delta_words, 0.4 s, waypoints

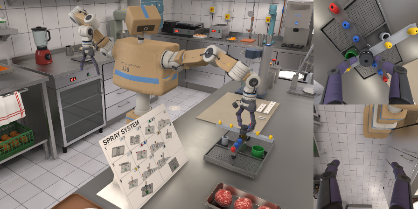R -410 485 1631, 0 100 0, 83 0 -56, 126, tips 0 -74 146, 0 74 147. L 432 620 1167, 0 100 0, -42 0 91, 42, tips 0 30 146, 0 -29 147. Base. Camera 774, 0 40 92, 100 -1 0

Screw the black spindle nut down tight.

R right 0 tipaway 0 L right 0 ccw 1 close 10t500495500i500505500 B501500500
